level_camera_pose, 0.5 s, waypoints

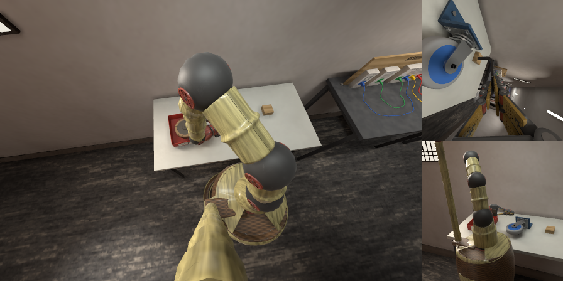R 165 699 404, 83 24 50, 6 -93 35, 6. Camera 1731, 0 93 36, 100 0 0
R541675351583524550506407535006

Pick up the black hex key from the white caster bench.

R551685342574500567485403518000
